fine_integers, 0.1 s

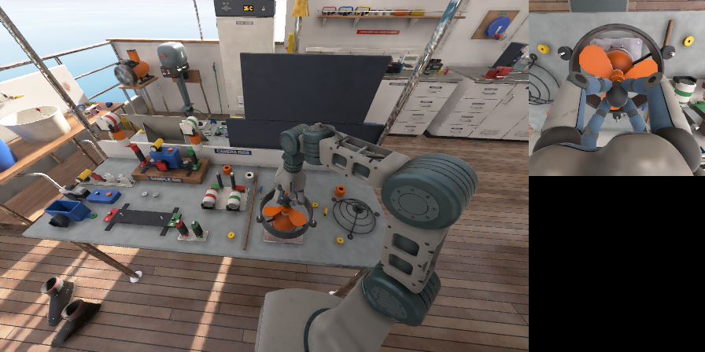R 441 156 204, 0 0 -100, 66 75 0, 30, tips 0 -24 156, 24 0 156, 0 24 157, -24 0 157. Base. Head 9 45. Camera 20 176 735, 70 11 -71, 16 -99 0
44062,15566,20435,-11111,-29383,-47,2960,0,-2413,15551,2429,0,15634,0,2448,15694,-2434,0,15660,0,0,0,1620,7850

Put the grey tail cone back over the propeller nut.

44078,15471,19879,-11126,-29374,-54,1489,0,142,14065,-1527,0,12803,0,-1690,12645,1625,0,12735,2,0,-1,1615,7850
